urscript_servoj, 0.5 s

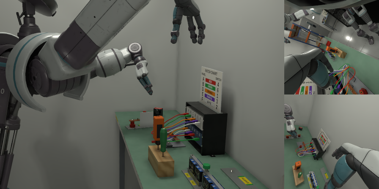R joints 20 122 22 123 108 -66 43, 500 -334 1457, 0 0 -100, 100 0 0, 119, tips 21 -14 152, 30 130 154, 6 130 155. L joints 82 29 -49 74 106 -94 -105, 778 84 1168, 32 -36 -88, 74 67 -1, 6, tips 21 -39 153, 24 -77 155, 8 -54 93. Torso joints 542. Base. Camera -442 -1000 1470, 72 67 -19, 69 -73 2
servoj([0.3467, 2.1293, 0.3853, 2.1446, 1.8868, -1.1539, 0.7564]) # right
rq_move(0) # right
set_thumb([0.021, -0.014, 0.152]) # right
set_index([0.030, 0.130, 0.154]) # right
set_middle([0.006, 0.130, 0.155]) # right
servoj([1.4316, 0.5111, -0.8553, 1.2847, 1.8451, -1.6425, -1.8378]) # left
rq_move(242) # left
set_thumb([0.021, -0.039, 0.153]) # left
set_index([0.024, -0.077, 0.155]) # left
set_middle([0.008, -0.054, 0.093]) # left
set_torso([0.542])
set_base([0.000, 0.000, 0.0000])

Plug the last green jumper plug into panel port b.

halt
